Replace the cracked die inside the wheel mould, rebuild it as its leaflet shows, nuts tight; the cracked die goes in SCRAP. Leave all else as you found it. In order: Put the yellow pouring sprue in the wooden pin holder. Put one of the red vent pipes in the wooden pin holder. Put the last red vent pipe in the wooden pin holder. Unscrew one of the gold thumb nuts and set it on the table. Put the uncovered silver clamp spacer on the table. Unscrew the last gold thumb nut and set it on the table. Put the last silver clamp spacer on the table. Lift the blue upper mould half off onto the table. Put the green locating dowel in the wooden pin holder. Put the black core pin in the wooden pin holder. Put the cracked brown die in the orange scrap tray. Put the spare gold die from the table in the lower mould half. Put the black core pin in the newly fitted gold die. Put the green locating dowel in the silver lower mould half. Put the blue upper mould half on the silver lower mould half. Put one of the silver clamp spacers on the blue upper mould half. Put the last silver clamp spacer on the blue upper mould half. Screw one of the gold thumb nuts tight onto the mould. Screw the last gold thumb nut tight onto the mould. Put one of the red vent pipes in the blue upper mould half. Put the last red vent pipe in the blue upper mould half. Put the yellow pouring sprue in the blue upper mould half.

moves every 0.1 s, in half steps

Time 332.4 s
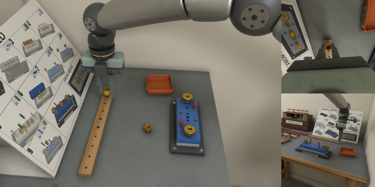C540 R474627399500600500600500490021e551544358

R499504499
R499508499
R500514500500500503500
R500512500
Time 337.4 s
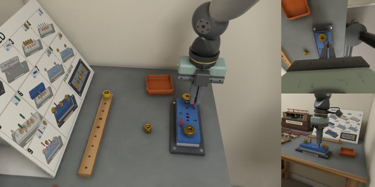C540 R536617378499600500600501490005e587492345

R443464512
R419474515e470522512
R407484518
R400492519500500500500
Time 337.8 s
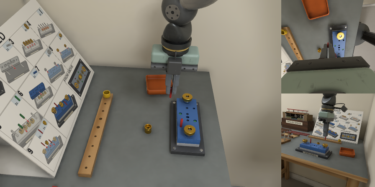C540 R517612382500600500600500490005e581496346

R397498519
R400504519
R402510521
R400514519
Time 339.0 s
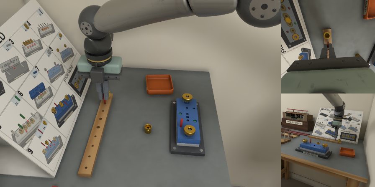C540 R473625390500600500600500490005e551538354

hold
R500504500
R500506500
R500512500
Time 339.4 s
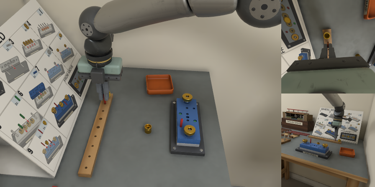C540 R473625390500600500600500490005e551538354

R500516500
R500514500
hold
R500502500
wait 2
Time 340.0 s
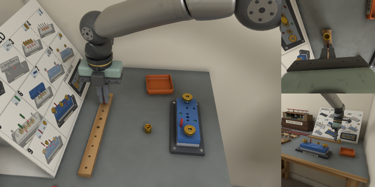C540 R473628390500600500600500490005e551539354

hold
R500500500500500500511
hold
hold
hold
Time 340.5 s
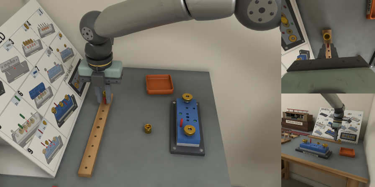C540 R473628390500600500600500490016e551539354

R500488500
R500468500
R507452496
R522442488
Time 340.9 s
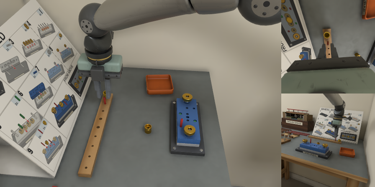C540 R473623390500600500600500490016e552535353

R543444476
R564454465
R578466460e555406479
R582476459
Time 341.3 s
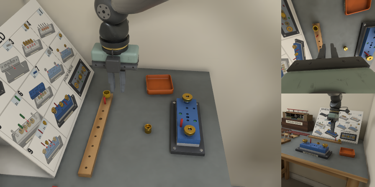C540 R487612383499600500600501490016e562515349

R584484458
R584490455
R584496455
R585502456
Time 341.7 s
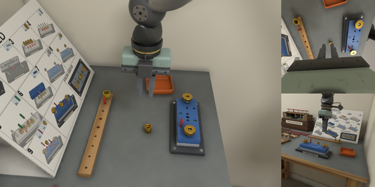C540 R505609373499600500600501490016e574500342

R584508455
R582512456
R568518464
R546526476
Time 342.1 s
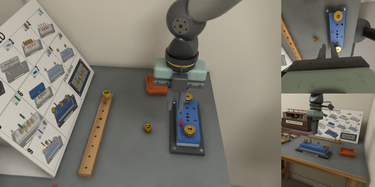C540 R523612364499600500600501490016e583491337

R524524488
R509512495
R501502499
hold
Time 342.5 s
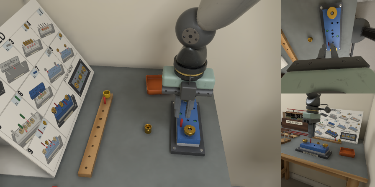C540 R526615363500600500600500490016e584491337

hold
R501506499
R501512499
R500524500
R500532500
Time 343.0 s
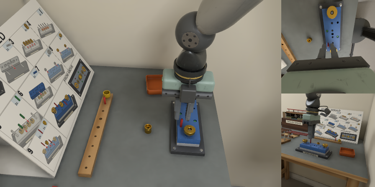C540 R526618362500600500600500490016e582492338

R500522500
R500508500
hold
hold
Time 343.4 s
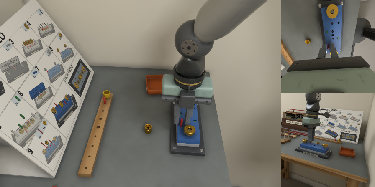C540 R526621362500600500600500490016e580494338

R500500500500500500484
hold
hold
hold
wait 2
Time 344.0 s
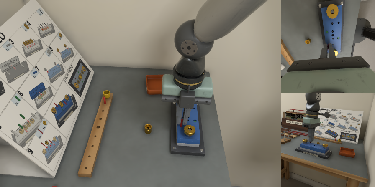C540 R526621362500600500600500490005e580494338

R500486500
R496470501
R470460512
R443460523
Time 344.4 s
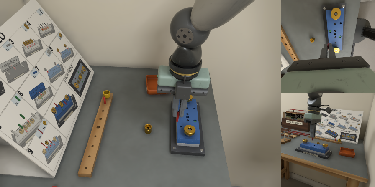C540 R521614364500600500600500490005e582493338

R418474532e467528520
R405486539
R399498542
R398504540
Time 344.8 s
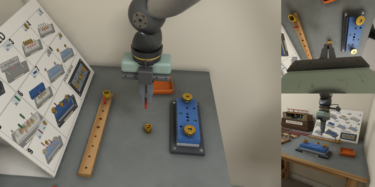C540 R501612373501600500600499490005e572502342

R400510539
R401518540
R405530539
R414542534
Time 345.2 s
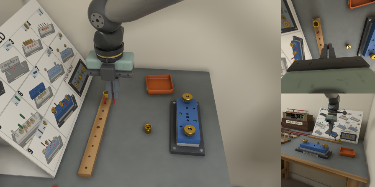C540 R479617381501600500600499490005e558521348

R438548525
R466548513
R486528505
hold
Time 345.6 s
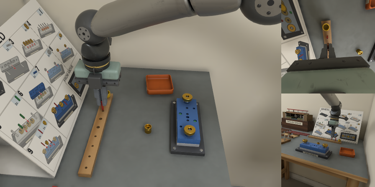C540 R472625384500600500600500490005e551535351

hold
R500500500
hold
R500502500
R500506500
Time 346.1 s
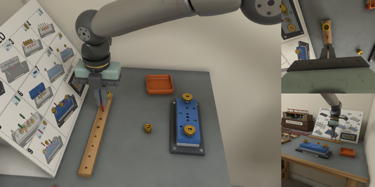C540 R473625384500600500600500490005e551535351

R500512500
R500516500
R500514500
hold
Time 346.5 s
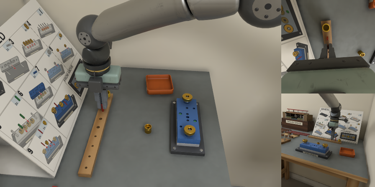C540 R472628384500600500600500490005e550537351

hold
hold
R500500500500500500511
hold
hold
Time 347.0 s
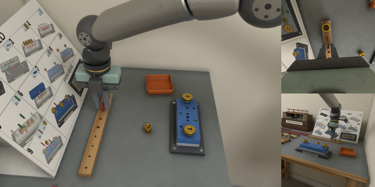C540 R473628384500600500600500490016e550537351

hold
R500490500
R500470500
R511452500500514500500
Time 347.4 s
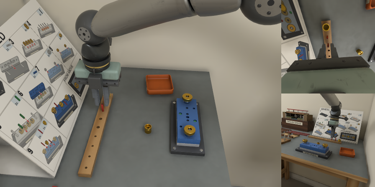C540 R473624384500600500599500489016e551535351

R528444501500538500500
R552450500500556500521
R573460503500562500500
R589470505499562499500e550418486
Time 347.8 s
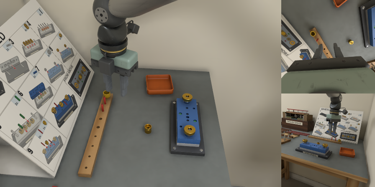C540 R486613384500600500586500449037e558520347

R593480503499560499500
R595488502500560500500
R595492502500560500500
R596496503500560497500
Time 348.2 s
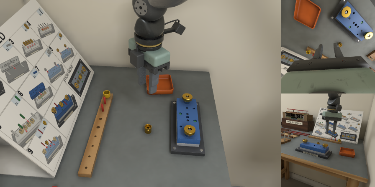C540 R507611385499600500554500416037e569504343

R596502503500560497500
R593508501499560499500
R593514503500560500500
R576520503500560500500
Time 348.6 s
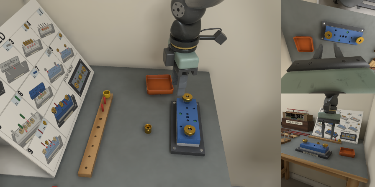C540 R528613385499600500510500400037e577496338

R552526500499562499500
R528522501499546499500
R510510502501520499500
hold
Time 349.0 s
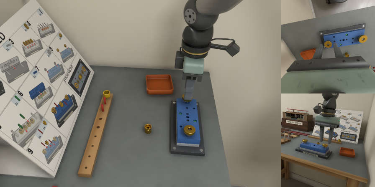C540 R533617386500600500482500402037e577495337

R500502500500500500500
hold
R500500500
R499502499
R499510501
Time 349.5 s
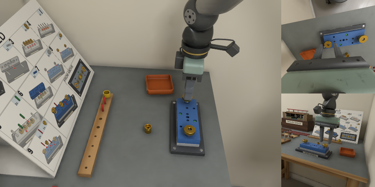C540 R533617386500600500482500402037e577496337

R499518501
R500522500
R501518499
R500510500
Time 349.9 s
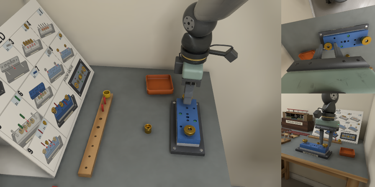C540 R533621386500600500483500402037e575498338

hold
R500502500
R500500500500500500463
R500500500
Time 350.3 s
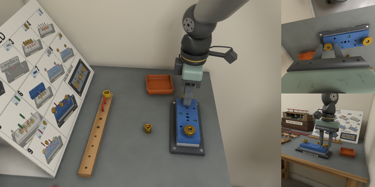C540 R533622386500600500483500402037e574498338

hold
hold
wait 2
R500500500500452500500e513496520
R500500500500402500500
